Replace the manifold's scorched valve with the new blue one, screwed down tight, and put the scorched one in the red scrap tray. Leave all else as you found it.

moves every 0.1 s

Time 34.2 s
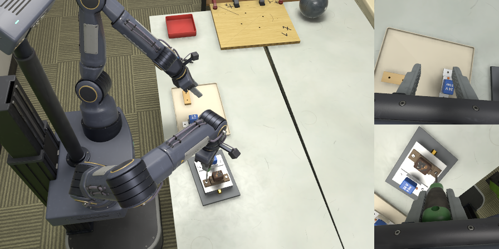C555 R520757392500600500442500419032e471676336 L514764481554584508527492404051e427662493

R499499500500554499500
R499499500500553499500
R498499500500553500500
R499499500500555500500e497496506
R499499501500554499500
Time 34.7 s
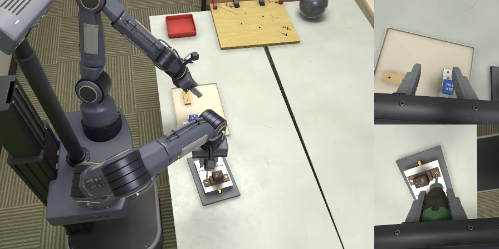C555 R520757392500600499400500503032e468672340 L514764481554584508527492404051e427662493

R499500500500554499500
R498499501500554500500
R499499500501555500500
R500499500500554499500
R499499500500554499500
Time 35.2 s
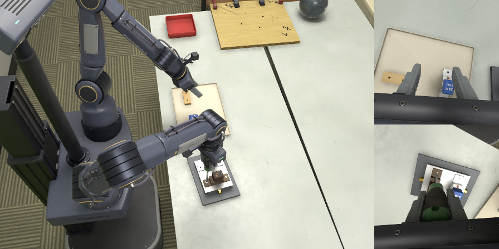C555 R520757393500600499447501585032e466669344 L514764481554584508527492404051e427662493

R499499501500554500500
R499499500501555500500
R500499500500555500500
R499499500500555499500
R499499501500554499500e498498505
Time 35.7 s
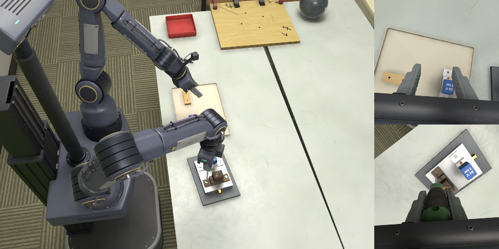C555 R520757393500600499541501591032e464667349 L514764481554584508527492404051e427662493

R499499500500554499500
R500499499500554500500
R500499500501554500500
R499499500501555499500
R499500499500551499500
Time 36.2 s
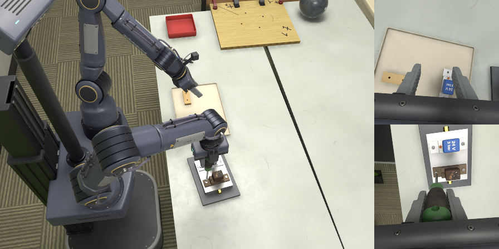C555 R521757393500600500599500517032e462666352 L514764481554584508527492404051e427662493

R499503500500532500500
R499506500500509500500
R499504500500480500500
R499502500500458500500
R499502499500448500500
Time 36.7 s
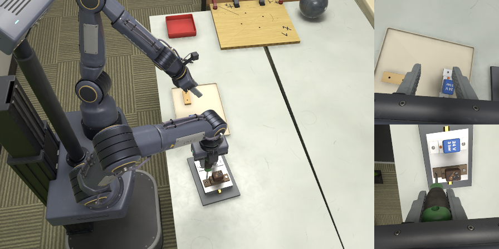C555 R521759393500600500593500536032e463666352 L514764481554584508527492404051e427662493

R499502499500445500500
R499502499500445500500
R499502499499444500500e507506490
R499502499500444500500
R499502499500443500500
